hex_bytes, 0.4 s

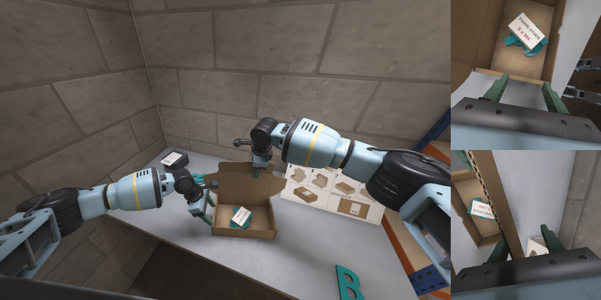R 125 424 465, 2 96 26, 6 -27 96, 60. L -57 575 355, 43 90 -3, -7 1 -100, 70. Base. Camera 660, 0 58 81, 100 0 0

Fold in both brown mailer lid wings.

80685387297E8108017448008008008008008005DB800800800
